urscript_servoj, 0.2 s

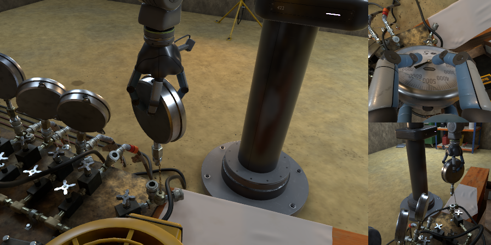R joints 29 53 6 95 -13 33 -40, 478 -219 643, -2 -4 -100, 90 44 -4, 43, tips 0 -30 144, 22 -4 141, -18 29 143, -36 7 145. Camera 962 42 993, -75 -31 -59, -40 92 2
servoj([0.5030, 0.9218, 0.1011, 1.6560, -0.2332, 0.5826, -0.7027])
rq_move(182)
set_thumb([0.000, -0.030, 0.144])
set_index([0.022, -0.004, 0.141])
set_middle([-0.018, 0.029, 0.143])
set_ring([-0.036, 0.007, 0.145])

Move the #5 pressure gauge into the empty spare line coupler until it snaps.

servoj([0.5467, 1.0128, 0.1182, 1.5523, -0.1932, 0.5804, -0.7009])
rq_move(207)
set_thumb([0.001, -0.009, 0.134])
set_index([-0.004, 0.018, 0.122])
set_middle([-0.002, -0.003, 0.127])
set_ring([0.004, -0.019, 0.121])
